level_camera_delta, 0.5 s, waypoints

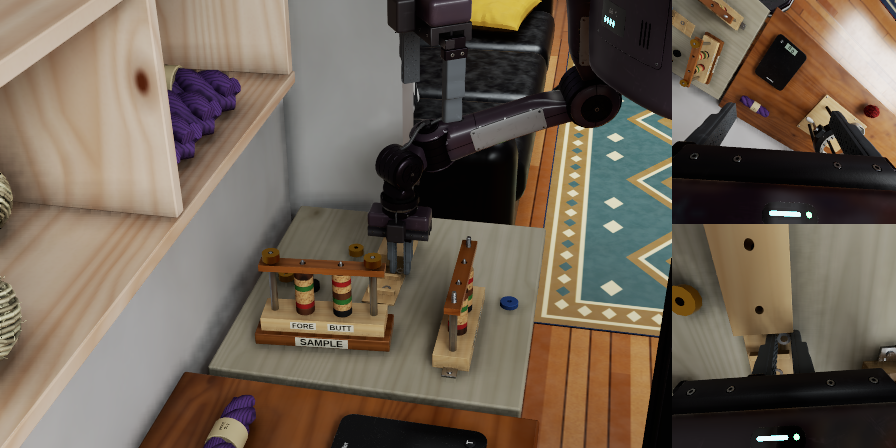R 82 994 1538, 0 100 0, 97 0 -25, 15. L 89 428 1022, 0 100 0, 30 0 -95, 110. Base. Camera 1014, -2 50 86, 100 4 0

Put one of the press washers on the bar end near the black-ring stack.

R573366435500500500498 L501500499500500500500 B500500500
